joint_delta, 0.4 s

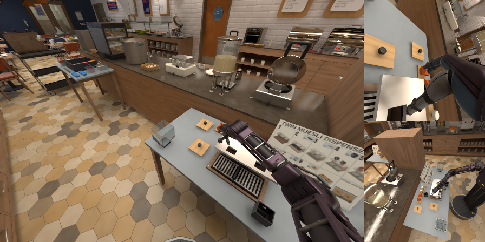R joints 55 31 -57 81 33 -64 16, 633 -146 202, 14 -24 -96, 92 40 4, 80, tips 12 -7 104, 20 85 105, 6 85 105, -9 34 55, -18 33 49. Torso joints 730. Base. Head 10 41. Camera 135 12 720, 75 13 -65, 17 -99 0

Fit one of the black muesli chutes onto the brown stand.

R500500501493503507496499t500501500i500500500m500500500r500500500l501500499 B513492500
